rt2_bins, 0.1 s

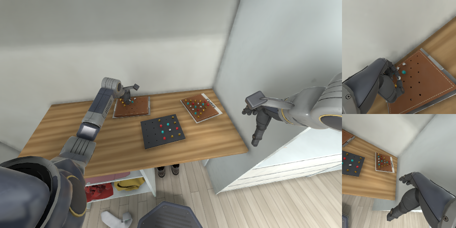R 390 -180 297, 0 0 -100, 100 2 0, 96, tips 15 -12 123, 21 106 124, 4 106 125, -13 107 122, -28 104 102. L 646 394 57, 0 -1 -100, -95 -30 1, 2, tips 17 -34 106, 18 -57 108, 6 -45 63, -10 -42 56, -22 -42 51. Base. Camera 111 16 620, 65 13 -75, 19 -98 0

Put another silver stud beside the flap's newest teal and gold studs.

0 128 128 128 128 128 128 0 128 128 128 128 128 128 128 128 128 128 128 128 128 128 128 129 130 123 128 128 128 254 128 127 128 128 129 128 128 128 128 128 128 128 128 128 128 128 128 128
